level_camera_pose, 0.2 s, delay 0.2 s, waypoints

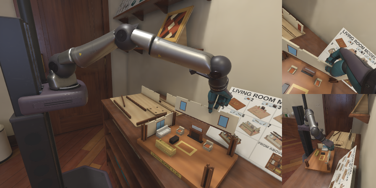R 326 261 571, -6 99 9, 77 -1 64, 1, tips 14 38 124, 24 54 125, 6 54 126, -10 43 56, -22 42 51. Base. Camera 460, 1 32 95, 100 -2 0
R582565393494599509577499564001t500500500i500500500m500500500r500500500l500500500 B500500500

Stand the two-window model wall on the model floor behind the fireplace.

R581571393497599510577495564001t501517493i498492497m500491496
